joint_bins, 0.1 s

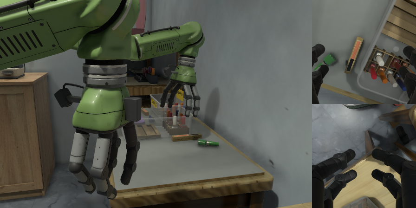R joints -24 -39 83 63 129 137 72, 389 -58 134, -1 0 -100, 17 99 0, 24, tips 18 -20 147, 18 20 147, -18 20 146, -18 -20 146. L joints 37 1 61 40 59 -145 -20, 428 456 123, -13 -11 -99, -75 67 2, 118, tips 19 67 146, 18 -67 146, -18 -67 146, -18 67 147. Torso joints 705. Base. Camera 533 -370 337, -21 95 -23, 97 22 1

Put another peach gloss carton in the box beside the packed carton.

128 128 128 128 128 128 128 49 128 128 128 128 128 128 128 128 128 128 128 128 127 123 133 129 123 137 149 237 128 128 128 128 128 128 128 128 128 128 128 128 128 128 128 128
